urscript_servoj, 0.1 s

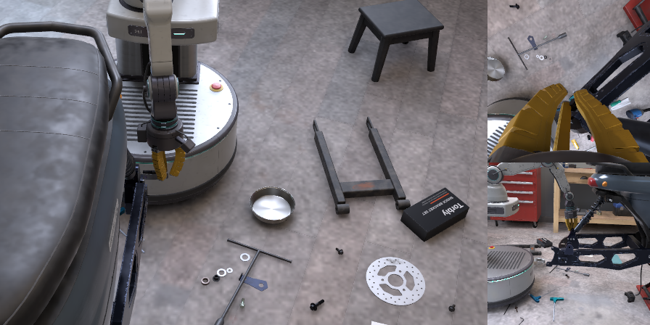R joints -11 67 87 17 130, 557 99 463, 16 2 -99, 86 -49 13, 13. Torso joints 227. Camera 1754 232 1654, -72 3 -69, 0 100 5
servoj([-0.1900, 1.1685, 1.5240, 0.2921, 2.2755])
rq_move(221)
set_torso([0.227])

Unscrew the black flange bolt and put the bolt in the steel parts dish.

servoj([-0.1931, 1.1697, 1.5186, 0.2961, 2.2783])
rq_move(245)
